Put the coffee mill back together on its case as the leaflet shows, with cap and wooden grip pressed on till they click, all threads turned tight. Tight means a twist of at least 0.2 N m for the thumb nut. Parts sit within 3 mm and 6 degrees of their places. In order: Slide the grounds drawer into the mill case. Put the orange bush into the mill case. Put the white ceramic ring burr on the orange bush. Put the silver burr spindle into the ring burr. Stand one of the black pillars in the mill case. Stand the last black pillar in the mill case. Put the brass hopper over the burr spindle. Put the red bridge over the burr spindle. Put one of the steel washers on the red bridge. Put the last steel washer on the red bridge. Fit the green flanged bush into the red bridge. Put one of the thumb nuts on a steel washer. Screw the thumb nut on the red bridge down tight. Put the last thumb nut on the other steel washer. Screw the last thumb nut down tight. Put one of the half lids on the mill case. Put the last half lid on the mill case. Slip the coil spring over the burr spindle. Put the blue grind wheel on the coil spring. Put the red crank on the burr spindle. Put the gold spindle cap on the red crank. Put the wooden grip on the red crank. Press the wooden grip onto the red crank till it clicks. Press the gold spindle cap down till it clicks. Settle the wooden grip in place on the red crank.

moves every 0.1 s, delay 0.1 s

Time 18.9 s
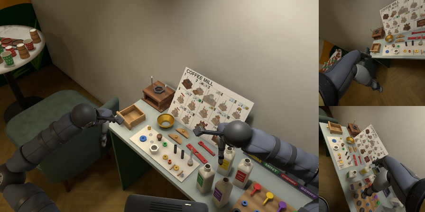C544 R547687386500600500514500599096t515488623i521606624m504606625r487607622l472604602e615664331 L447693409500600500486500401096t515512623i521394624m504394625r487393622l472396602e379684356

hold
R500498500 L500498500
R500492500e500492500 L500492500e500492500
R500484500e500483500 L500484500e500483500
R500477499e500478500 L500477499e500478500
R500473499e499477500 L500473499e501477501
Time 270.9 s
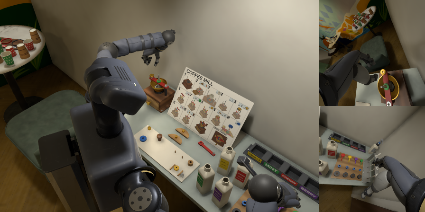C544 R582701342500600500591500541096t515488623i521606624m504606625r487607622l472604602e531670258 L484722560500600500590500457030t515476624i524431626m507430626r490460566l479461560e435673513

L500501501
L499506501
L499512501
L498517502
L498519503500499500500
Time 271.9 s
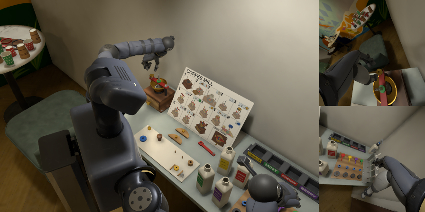C544 R582701342500600500591500541096t515488623i521606624m504606625r487607622l472604602e531670258 L483732562500600500591500458030t515476624i524431626m507430626r490460566l479461560e436676513

hold
hold
L500502500t500499500m500501500
L500505500
L500511500
L500515499
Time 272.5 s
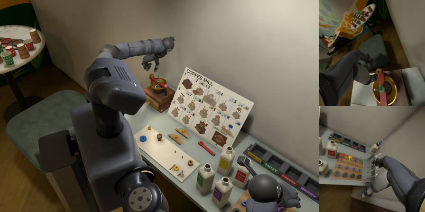C544 R582701342500600500591500541096t515488623i521606624m504606625r487607622l472604602e531670258 L483733562500600500591500458029t515475624i524431626m507431626r490460566l479461560e436676513

L500517499
L500517499
L501515500
L500511500
L500507500
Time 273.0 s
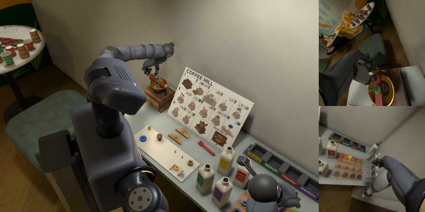C544 R582701342500600500591500541096t515488623i521606624m504606625r487607622l472604602e531670258 L483742561500600500591500458029t515475624i524431626m507431626r490460566l479461560e437678513

L500504500
L500502500
hold
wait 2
L499499500500502500500t500499500i500503500m500501500
L500499500500506500500t500492499i499506499m500504499r500500499l500500499
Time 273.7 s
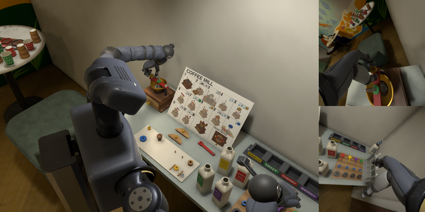C544 R582701342500600500591500541096t515488623i521606624m504606625r487607622l472604602e531670258 L483744561500600500591500458029t515475624i524431626m507431626r490460566l479461560e437679513

L500500499500515500500t500497500i500505500m500504500r500500499l500500499
L500500499500525500500t500494499i500504499m500504499
L499500499500537500500t501487496i499508497m499507497r500499498l500499498
L499500500500546499500t502479493i498512496m499509496r500500497l501500497
L499500499500551499500t500488496i499507498m500504498r500500497l501499497
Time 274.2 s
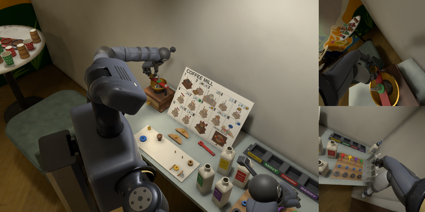C544 R582701342500600500591500541096t515488623i521606624m504606625r487607622l472604602e531670258 L483744561499600500569500428019t516470624i524436625m506436625r490460565l479461559e428678512

L499499499500552499500i499507498m500504499r500500497
L500499499500552500500t500487496i499508497r500500497l500500498
L500499499500551500500t500486496i498509497m500506498l500500498
L500499499500547499500t500487496r500500497l500500498e471496488
L500499499500542499500l500499498
